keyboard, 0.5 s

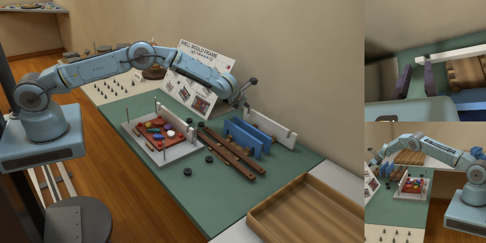R 280 552 981, 61 67 42, 55 2 -83, 27. Base. Camera 657, 0 55 84, 100 0 0

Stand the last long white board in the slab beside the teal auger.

> d15 f23 w9
